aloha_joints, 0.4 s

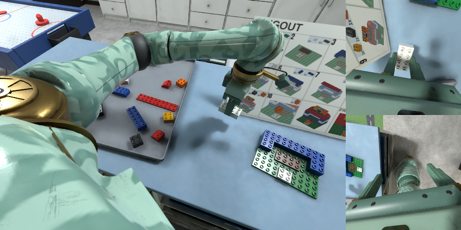R joints 158 75 -99 129 -112 148 -141, 339 -323 296, 0 0 -100, -63 -78 0, 110. L joints 88 39 -68 101 123 -128 28, 543 193 69, 0 1 -100, -97 -24 0, 30. Torso joints 180. Base. Head 50 51. Camera 190 58 445, 41 48 -78, 76 -65 0
[1.533, 0.683, -1.194, 1.770, 2.151, -2.237, 0.485, 0.28, 2.752, 1.315, -1.720, 2.250, -1.962, 2.582, -2.455, 1.00, 0.180, 0.000, 0.000, 0.000, 0.866, 0.893]

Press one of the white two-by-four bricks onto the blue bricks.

[1.577, 0.321, -1.236, 1.469, 2.062, -2.224, 0.554, 0.19, 2.753, 1.315, -1.720, 2.248, -1.962, 2.582, -2.457, 1.00, 0.179, 0.000, 0.000, 0.000, 0.865, 0.893]
